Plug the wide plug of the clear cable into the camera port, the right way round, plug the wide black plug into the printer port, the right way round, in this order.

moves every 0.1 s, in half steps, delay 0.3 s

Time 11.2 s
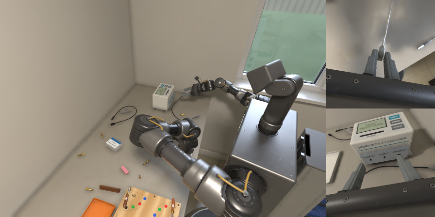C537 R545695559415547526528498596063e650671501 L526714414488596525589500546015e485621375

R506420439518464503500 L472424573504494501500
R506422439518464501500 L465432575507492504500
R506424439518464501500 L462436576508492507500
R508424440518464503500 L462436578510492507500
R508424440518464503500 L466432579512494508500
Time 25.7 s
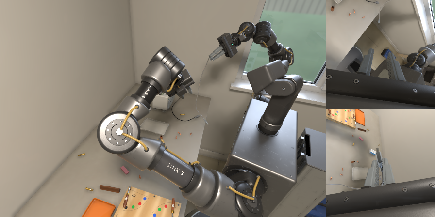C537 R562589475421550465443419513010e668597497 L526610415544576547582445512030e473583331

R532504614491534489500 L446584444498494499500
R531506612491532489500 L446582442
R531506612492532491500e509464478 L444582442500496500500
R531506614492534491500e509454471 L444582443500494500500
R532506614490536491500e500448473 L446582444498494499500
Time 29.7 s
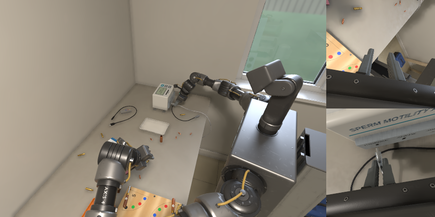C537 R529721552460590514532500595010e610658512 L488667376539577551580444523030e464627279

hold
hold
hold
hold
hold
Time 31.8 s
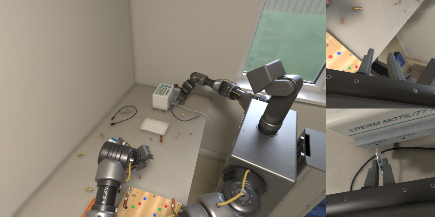C537 R530721552459590514532500595010e610658512 L488667376539577551580444523030e464627279

R494502505
R493500504
R491500503
R489500503
R489498503
R488498505
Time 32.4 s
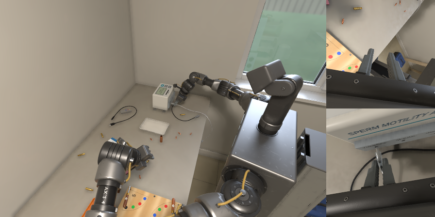C537 R528721552460591513531501595010e608657512 L488667376539577551580444523030e464627279

R486498506
R484498506
R481500507
R479500508
R476500510
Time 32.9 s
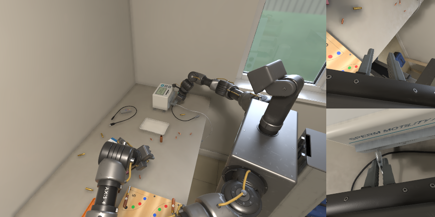C537 R527721553461591512531501595010e605657511 L489667376539577551580444523030e464627279

R474498509
R472498508
R469498512 L495502503500500500500
R465498512
R465498512
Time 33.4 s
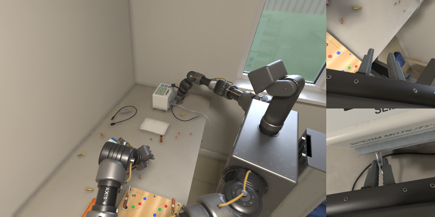C537 R526721553462592512531501595010e602656511 L489667375539577551580444523030e464627279

R498504501500500500500 B500500500
hold
hold
hold
R498504501 L501500502
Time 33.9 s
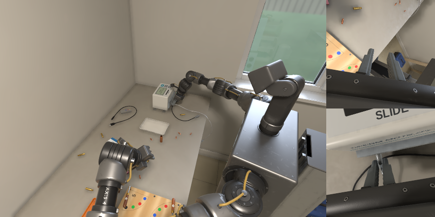C537 R525721553463592511531501595010e599655511 L489667376539577551580444523030e464627279

hold
R500504500
R506504500
R509504498
hold
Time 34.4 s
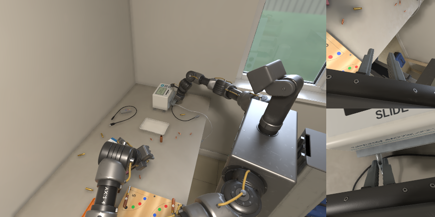C537 R525721553462592511531501595010e600655511 L488667376539577551580444523030e464627279

hold
hold
R502498501500500500500
hold
hold
hold
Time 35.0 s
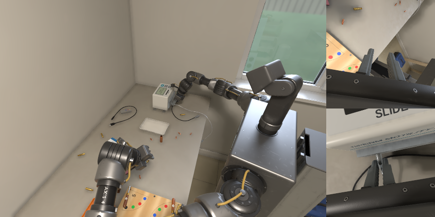C537 R525721553461591512531501595010e602656511 L488668376539577551580444523030e464627279

R500498500
hold
hold
hold
R502500501500500500518
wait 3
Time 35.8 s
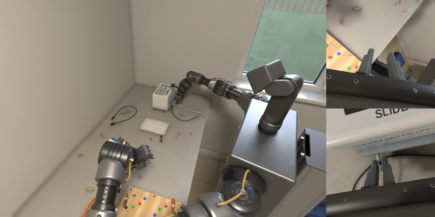C537 R525721553461592512531501595010e601656511 L488667376539577551580444523030e464627279

hold
hold
R502496499
R514482496501500498500
R524462489499500498500
R526442464497498503500
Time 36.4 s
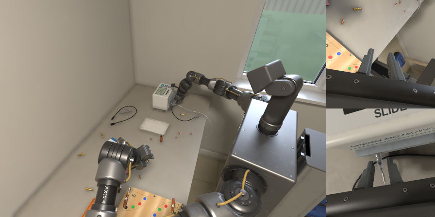C537 R525721554461592512531501595028e601656511 L489667376539577551580444523030e464627279

R517430438493496510500e566472516
R508432417490496514500e568462516
R499438406488494513500e559462512
R495444398487492515500
R493446400487492517500
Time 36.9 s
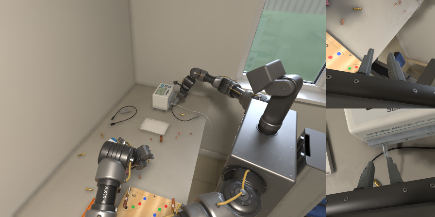C537 R529711547459591510530503595028e611652514 L488668376539577551580444523030e464627279

R493448400485492516500
R493444398485492516500
R494444396487492517500
R493446398487494517500
R491450405487494515500
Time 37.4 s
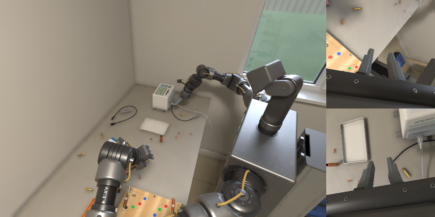C537 R528694519446584497522518596028e625647515 L489667376539577551580444523030e464627279

R494454417488494513500
R494464436491494510500
R495474453493496508500
R497486474
hold
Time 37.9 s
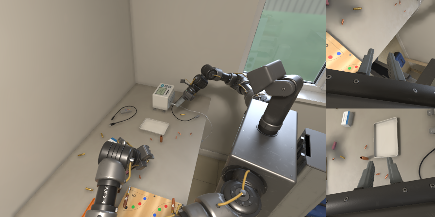C537 R527682497436576487515529595028e628646515 L489667376539577551580444523030e464627279

hold
R500500500
B501500501
B510500508
B524500520
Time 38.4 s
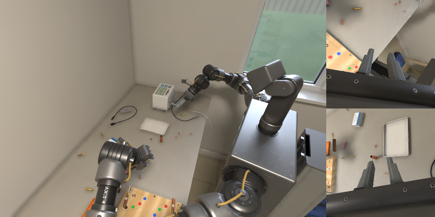C537 R526679491434573484512532594028e628646515 L489667376539577551580444523030e464627279

L494502500 B536501530
L487506502 B537501531
R490504499 B527501523
B512500509
R518490497 L518492495 B503500502
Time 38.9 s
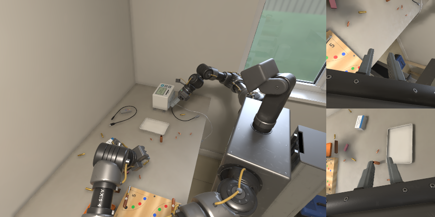C537 R513678491434573481508532594028e613646520 L481667374536577553579445527030e460627277

B500500500
R511496499 B501500502
B504500503
B506500504
B506500505
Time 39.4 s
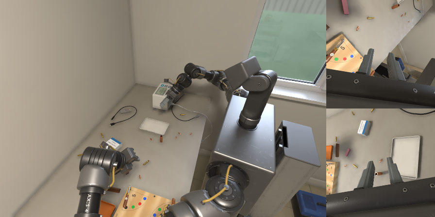C537 R501678490435573478504532595028e600646524 L474667373533577555578445530030e458627274

B506500506
B507500507
B508500507
B509500507
B510500508
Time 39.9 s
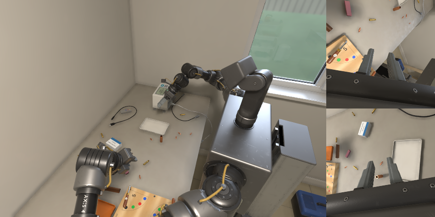C537 R496679490436573477502532595028e595646526 L471668372533577555577444531030e457627273

R500500500 B511500509
B511500509
B510500509
B511500509
B511500509
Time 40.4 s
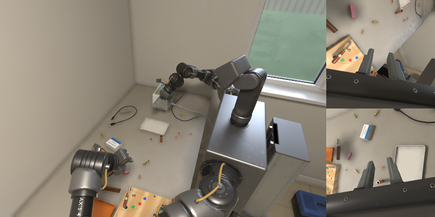C537 R488679490437573475500532595028e586646528 L466668371531577556576444533030e455627272

B511500509
B511500509
B511500509
B510500509
B510500509
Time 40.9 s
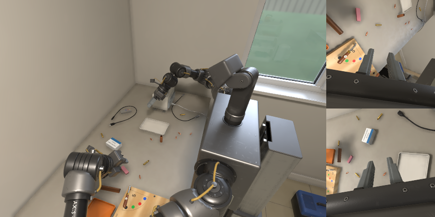C537 R479679489438573473497532595028e575646530 L461668369530577557575444536030e453627270

B509500508
B509500507
B508500506
B507500506
B506500506
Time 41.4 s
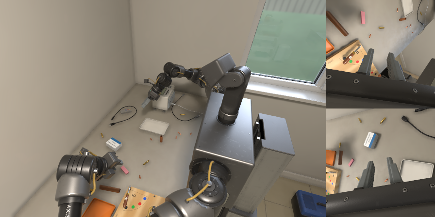C537 R470679487438573471493532594028e565646532 L456668367528577558574444538030e451627268

B506500505
B505500503
B503500502
B502500502
hold
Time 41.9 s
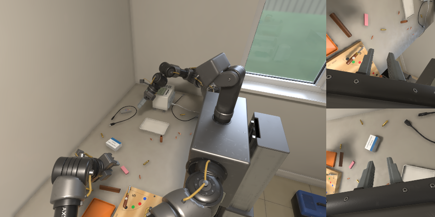C537 R464679486439573470491532594028e558646533 L452668366526577559573444540030e450627266

hold
B501500501
B502500501
B503500502
B503500502
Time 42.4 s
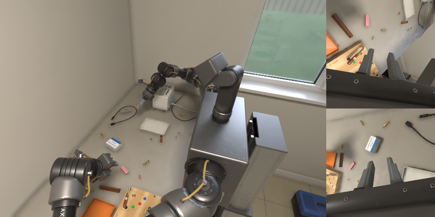C537 R462679486439573469491532594028e556646533 L451668366526577559573444540030e449627266

B504500503
B504500504
B505500505
B505500505
B505500504
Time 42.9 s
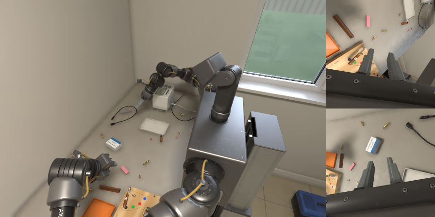C537 R460679486439573469490532594028e554646533 L450668366526577559572444541030e449627266

B505500504
B505500504
B505500504
B504500503
B503500502
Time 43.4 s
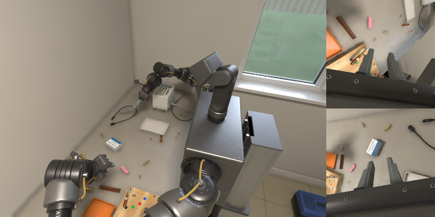C537 R456679485440573468489532594028e549646534 L448668364525577559572444542030e448627265

B502500502
hold
B500500499
hold
hold
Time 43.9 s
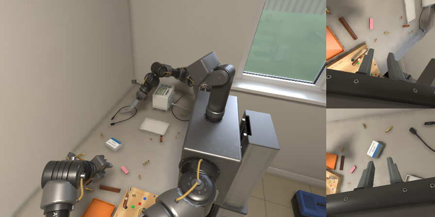C537 R453679484440573467488532594028e545646534 L446668364524577560571444543030e447627264

hold
hold
hold
hold
hold
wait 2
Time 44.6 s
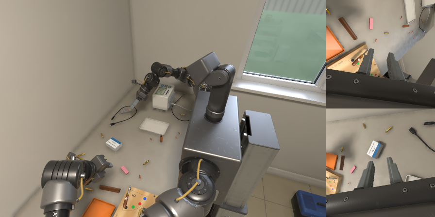C537 R453679485440573467488532594028e546646534 L446668364524577560571444543030e447627264

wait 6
B498500498
B496500496
B494500495
B495500496
R498504501500498500500 B502500501
R485518508502494499500
R466538517504490495500 L494504498
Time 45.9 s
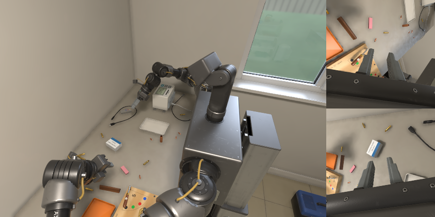C537 R455679485440573468489532594028e548646534 L447668364525577559572444542030e448627265

R455554526506486493500 L496502499
R456560535508482494500 L504496501
R453566538510480495500
R443570537512478495500
R437570535516480496500
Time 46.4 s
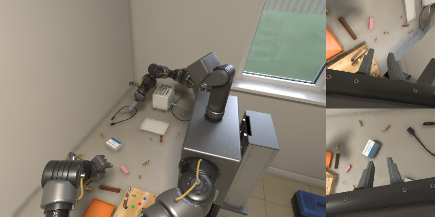C537 R449686488444576465483530594028e543649533 L446668364525577559571444542030e447627264

R435566535520480496500
R436564533526480497500
R436560531527480500500 L502500499
R439554530525484499500
R446546526523486501500
